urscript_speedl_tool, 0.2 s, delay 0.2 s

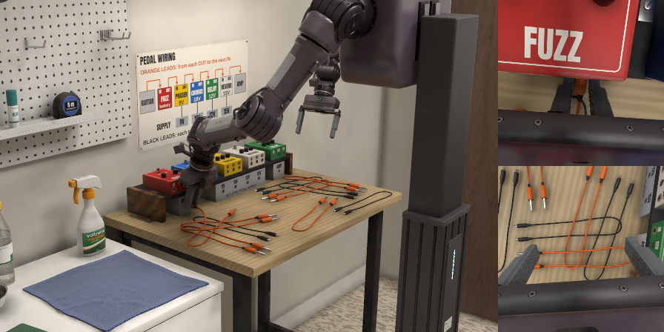R 222 557 2283, -22 88 -42, -89 0 46, 110. L -167 703 1984, -24 95 20, 63 0 77, 19. Base. Camera 741, 0 28 96, 100 -1 0

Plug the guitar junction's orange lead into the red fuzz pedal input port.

speedl(in_tool([0.000, 0.000, 0.000, 0.00, 0.00, 0.00]), a=5) # right
rq_move(0) # right
speedl(in_tool([-0.005, 0.004, -0.020, 0.00, 0.00, 0.00]), a=5) # left
rq_move(191) # left
set_base([0.000, 0.000, 0.00])
